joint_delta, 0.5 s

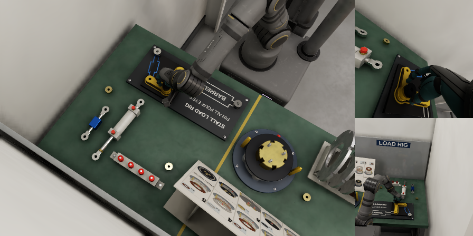R joints 32 16 18 110 -45 69 122, 384 -209 63, 0 0 -100, -43 -90 0, 8, tips -3 25 105, 28 54 105, 5 37 59. Torso joints 522. Base. Camera 789 38 1066, -30 -14 -94, -53 85 4

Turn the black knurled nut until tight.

R500500500500500500500492t518514498i491486495m500500499 B500500500
